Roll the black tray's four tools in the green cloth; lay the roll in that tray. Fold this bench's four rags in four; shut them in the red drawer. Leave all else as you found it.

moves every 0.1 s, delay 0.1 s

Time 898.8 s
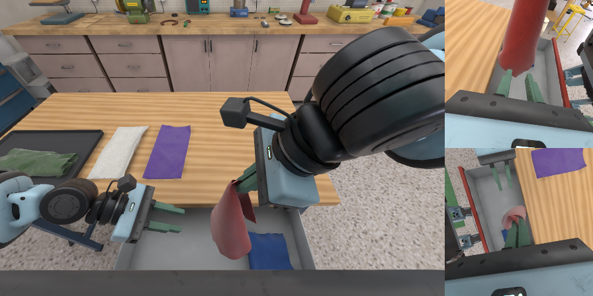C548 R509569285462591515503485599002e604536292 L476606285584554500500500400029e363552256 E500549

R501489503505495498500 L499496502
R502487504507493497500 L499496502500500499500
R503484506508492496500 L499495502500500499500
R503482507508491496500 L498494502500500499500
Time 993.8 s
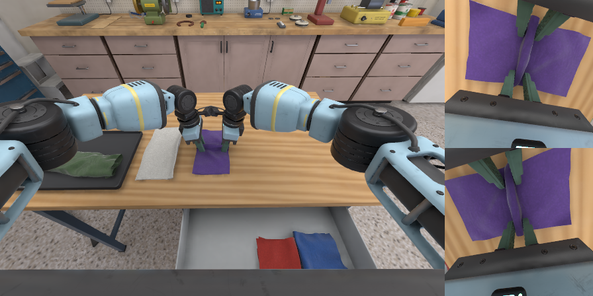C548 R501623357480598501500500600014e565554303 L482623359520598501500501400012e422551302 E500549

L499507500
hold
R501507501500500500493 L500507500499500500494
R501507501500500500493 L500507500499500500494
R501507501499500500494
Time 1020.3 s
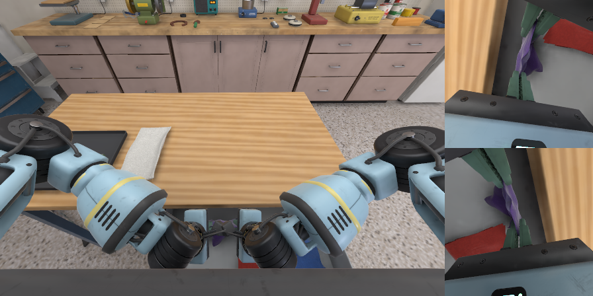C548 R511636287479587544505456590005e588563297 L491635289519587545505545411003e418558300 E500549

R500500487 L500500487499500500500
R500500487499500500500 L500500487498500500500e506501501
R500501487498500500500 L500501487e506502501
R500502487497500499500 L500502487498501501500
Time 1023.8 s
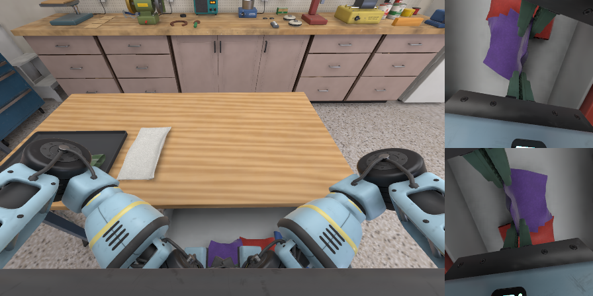C548 R511649262478597512502488599005e586575294 L491649263520597512501512401003e419570297 E500549

R500507494495499500500 L500509494495500500500
R500506494495499500504 L500509494494501500510
R500504494494499500500 L500506493494501500506
R500502493493500500513 L500503493494501500517
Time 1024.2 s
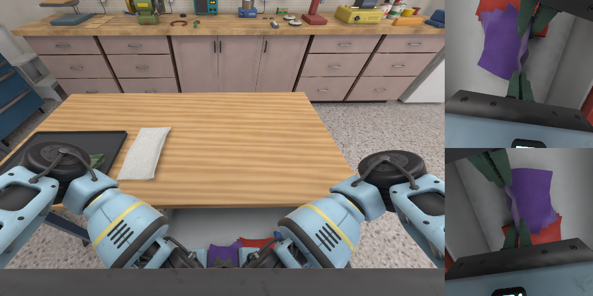C548 R511651259478598504500496600008e587575293 L491652260520598504500504400012e418572296 E500549

R500500492493500500500 L500501492493501500500
R500499491494499500503 L500499491493501500509
R500498489494499500500 L500498488494500500500
R500498486494499500500 L500497486494500500500
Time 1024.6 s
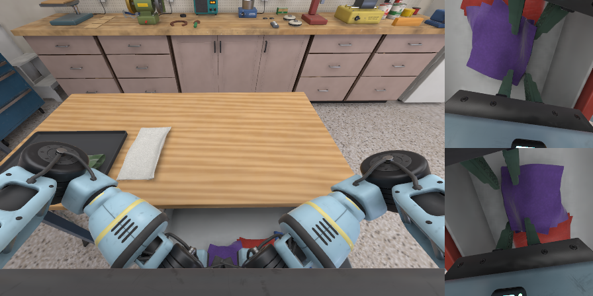C548 R511651255478598496500504600024e588575293 L491652257520598495499495400024e418571296 E500549

R500498483495499500500e496502500 L500497483495501500500
R500497482496500500500e495503500 L500497482496501500500
R500494487497500500500 L500495487497500500500
R500490492497500500500 L500490493497500500503
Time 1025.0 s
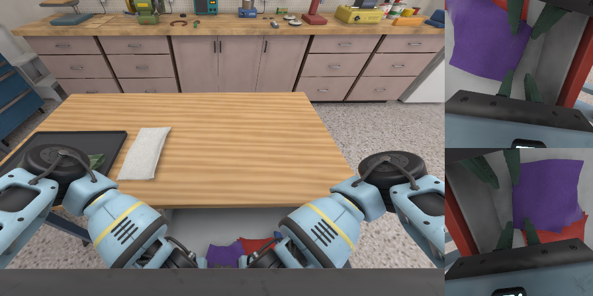C548 R511650248479597489499511599024e587576293 L491651250520597488498488401024e418573296 E500549

R499483497497499500500 L500483497e501486505
R499477500498499500503 L500477500498500500500e501481507
R499475505 L499475504499500501500e499479507
R500477511500500499500 L497476509
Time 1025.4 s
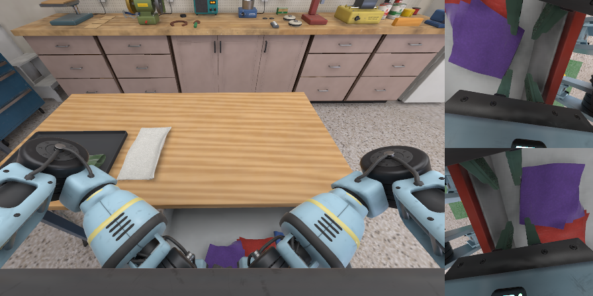C548 R511642248479597485498515599027e587570296 L491643249520597485499485401027e418566298 E500549

R499477520501500497500 L496476517501501502500
R499478525501500496504 L495477522501501502504
R499479527502500497500 L496478524502500502500
R500481527502501498500 L496480525503500501505
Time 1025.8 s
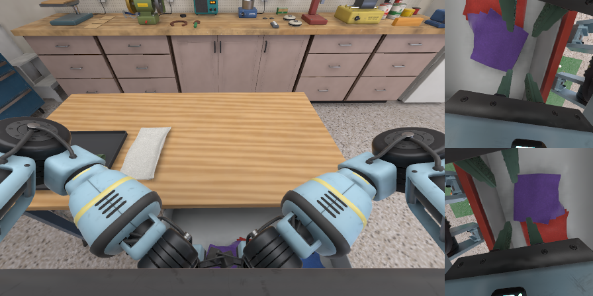C548 R511632256483598487499513599031e587559298 L489632257518598487498487401031e415554300 E500549

R500482527503501499500 L497483525503500501500
R500482527504500499505e505477502 L497483526503499501503
R500483528504500499500e504477501 L497483528504499501500
R500484528504500499500 L497484528505500501503
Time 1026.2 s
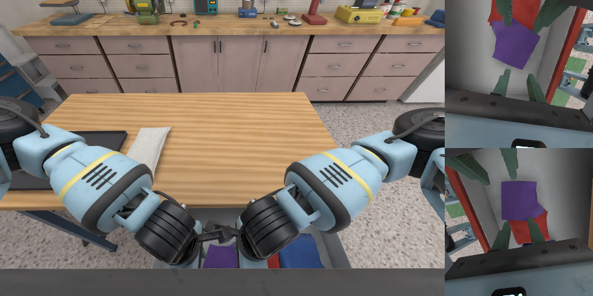C548 R511624270485599493500507600036e590550299 L488623269516598492499492400036e410544299 E500549

R500485526504500499500 L497486526505500501500
R500487523504501500504 L498488524504500501500
R500490518504501500500 L499491519503500500500
R500494513503500499500 L499494514503499500500
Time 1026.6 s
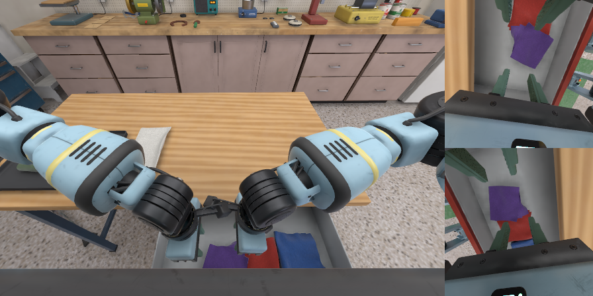C548 R511618280485599499501502600040e592544299 L487618280515599498499498400039e407539298 E500549

R500497507 L499497507
hold
R500500500
hold
R500500499500500500497
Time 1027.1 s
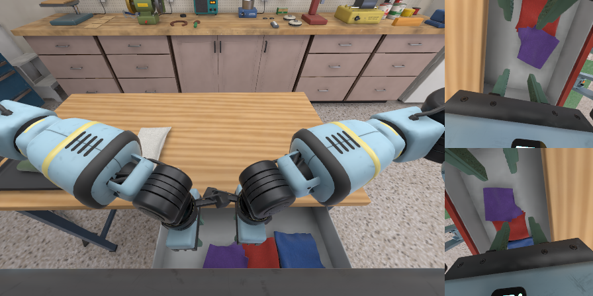C548 R511617281486599500500500600040e591543299 L486617281515599500500500400039e407538297 E500549

R499504496
R499509493500500500496
R499513489
R499516486500500499495
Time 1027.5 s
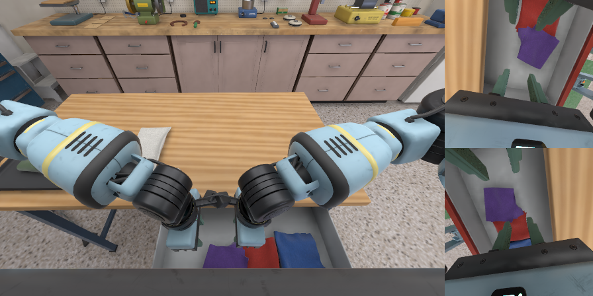C548 R511620279486599500500500600033e590546299 L486617281515599500500500400039e407538298 E500549

R498519484
R498520484500500499495e487513503
R498522483500500499500 Le502497500
R499522485500500498497
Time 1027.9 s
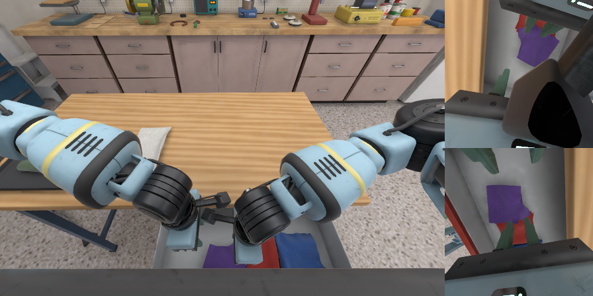C548 R510628272487599500500500600023e585552300 L486617281515599500500500400039e407538297 E500549

R499522485
R498522487500500499500
R498521489501500498500
R499522490501500498497
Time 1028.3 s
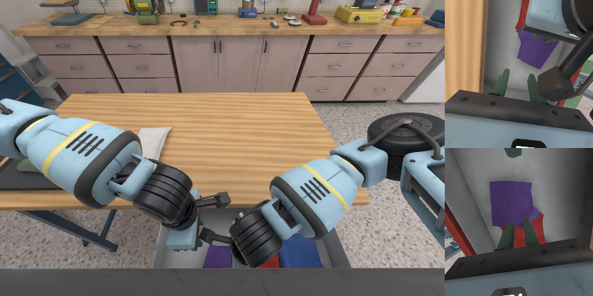C548 R509638267489599500500500600020e580560300 L486617281515599500500500400039e407538298 E500549

R499524490500500498500
R499525491
R499524492500500498500
R499522493500500498500
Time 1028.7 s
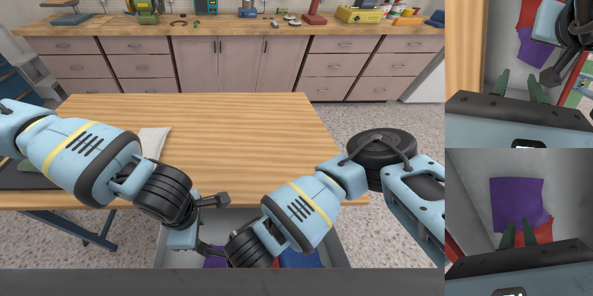C548 R509649262493600500500500600017e576569299 L486617281515599500500500400039e407537298 E500549

R499517495500500498500
R499512496
R500507498
hold
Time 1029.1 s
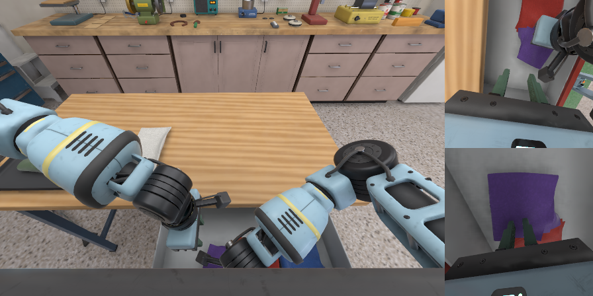C548 R508655261494600500500500600017e574573297 L486617281515599500500500400039e407537298 E500549

R500500500500500500497
hold
hold
hold
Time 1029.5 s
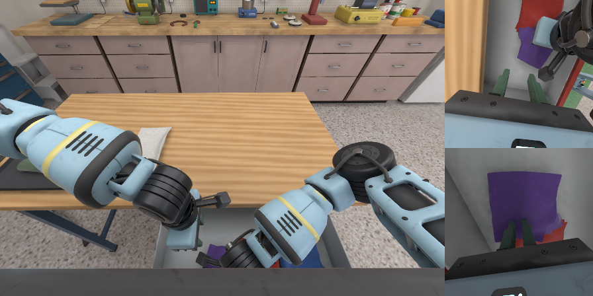C548 R508655261494600500500500600014e574573297 L486617281515599500500500400039e407537298 E500549

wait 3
R500501500500500500503
hold
R500502500500500500497
hold
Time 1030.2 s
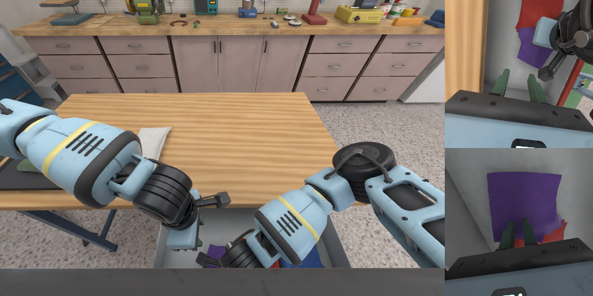C548 R508655261494600500500500600016e574573297 L486617281515599500500500400039e407538298 E500549

R500501501500500500492
R500501504
R500501506500500500510
R500501507
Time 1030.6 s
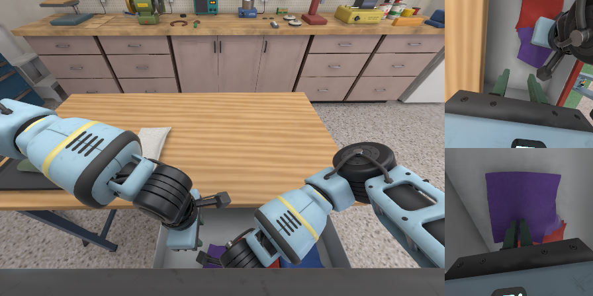C548 R508656262494600500500500600007e574573297 L486617281515599500500500400039e407537298 E500549

R500501507
R500501507
R500501506
R500501506
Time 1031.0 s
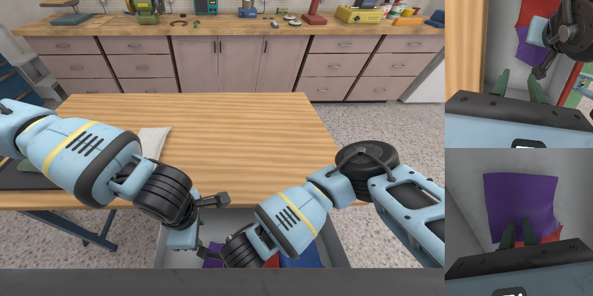C548 R508656265494600500500500600017e575572298 L486617281515599500500500400039e407538298 E500549

R500501507
R499501507
R499501506
R500501506
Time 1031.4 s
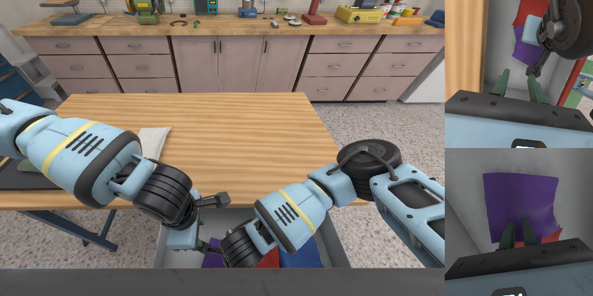C548 R508656267494600500500500600017e575572298 L486617281515599500500500400039e407538298 E500549

R500501506
R500501503
hold
hold
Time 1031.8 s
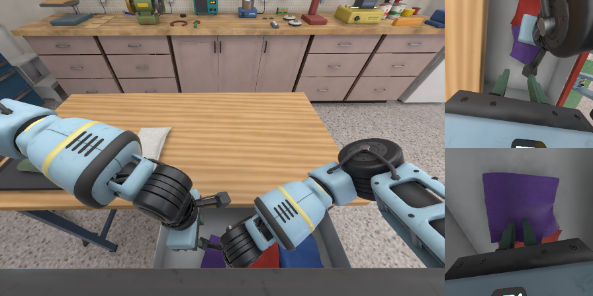C548 R508657269494600500500500600017e576571298 L486617281515599500500500400039e407538298 E500549

R500495500
R501489500
R501483501
R500480500499500501500
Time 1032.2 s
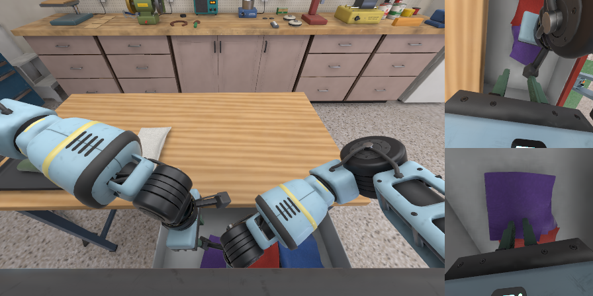C548 R508652269494600500500500600017e576569298 L486617281515599500500500400039e407538298 E500549

R501478500
R501478501500500501503
R501477503
R501477504500500501504
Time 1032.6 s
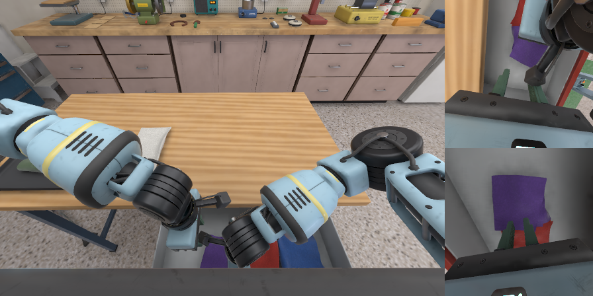C548 R508641270493600500500500600024e579563300 L486617281515599500500500400039e407538298 E500549

R502476507500500502500e509480502
R502475510500500502505e511479502
R502474511500500502500e512479501
R502475511499500502505e513481499
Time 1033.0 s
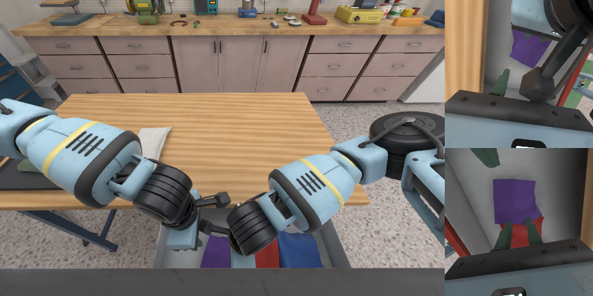C548 R509632273490600500500500600029e584555300 L486618281515599500500500400039e407538298 E500549

R502476513500500502500e513480499
R502477513500500502504
R502479512500500502500
R501482511500500502500
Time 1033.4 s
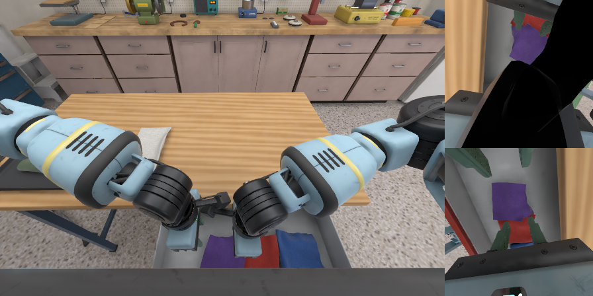C548 R510621279487599500500500600038e589547299 L486617281515599500500500400039e407538298 E500549

R501486509
R501490507500500501500
R501495504
R500498501500500501503
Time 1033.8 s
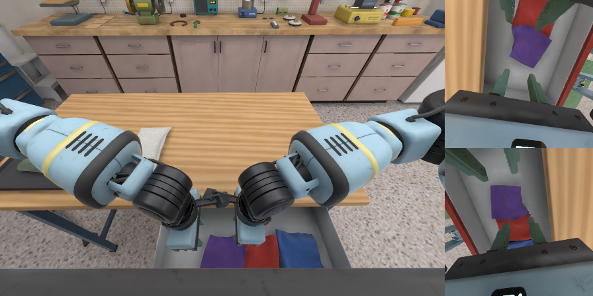C548 R511618281485599500500500600038e592544299 L486617281515599500500500400039e407537298 E500549

hold
R500500500
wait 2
B500501500
B500504500
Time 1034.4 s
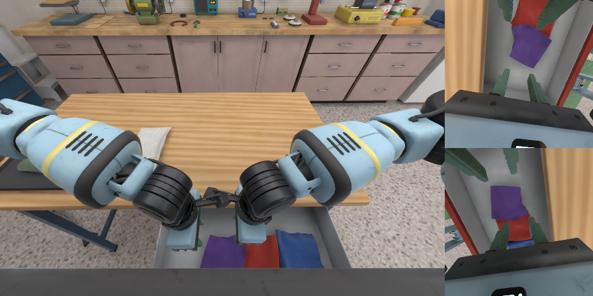C548 R511618282485599500500500600041e592544298 L486617281515599500500500400039e407538298 E500549

B500509500
B500514500
B500519500
B500524500
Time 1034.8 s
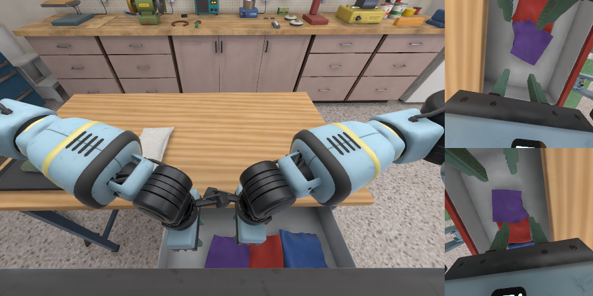C548 R510618282485599500500500600041e592544299 L486617281515599500500500400039e407537298 E500549

B500527500
B500530500
B499533500
B499535500
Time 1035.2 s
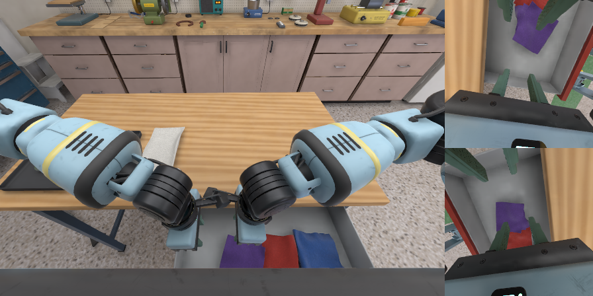C548 R511618281485599500500500600041e592544298 L486617281515599500500500400039e407537297 E500549

B500537500
B500537500
B500537500
B500537501
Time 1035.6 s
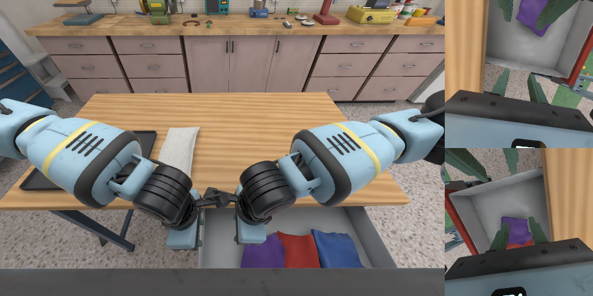C548 R511618281485599500500500600041e592544298 L486617281515599500500500400039e407537297 E500549

B500536501
B499535500
B499532500
B500529500
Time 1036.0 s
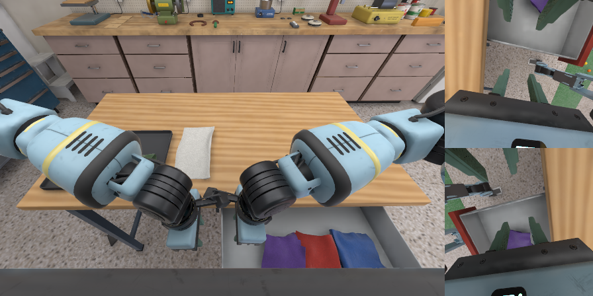C548 R511618281485599500500500600041e592544298 L487617281515599500500500400039e408538298 E500549

B500525500
B500522500
B500518500
B500513500
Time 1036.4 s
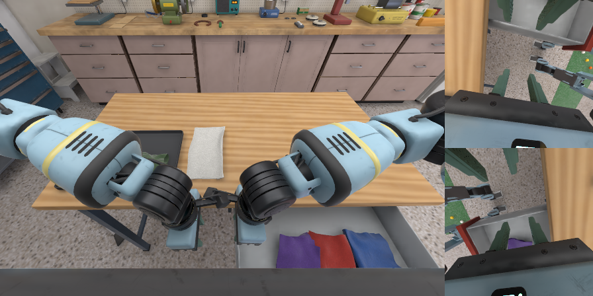C548 R511618281485599500500500600041e592544298 L487617281515599500500500400039e408538298 E500549

B500508500
hold
hold
hold
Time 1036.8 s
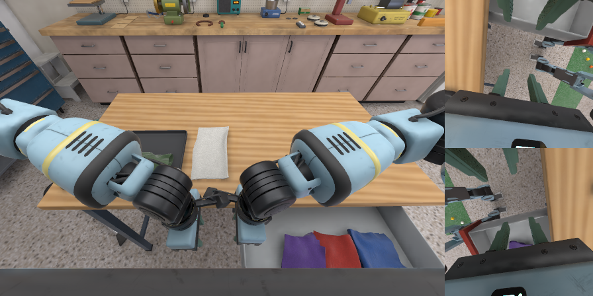C548 R511618281485599500500500600041e592544298 L486617281515599500500500400039e407538298 E500549

hold
hold
R499495506 L499496507500500500503
R498491514500500500505 L498491514500500500507
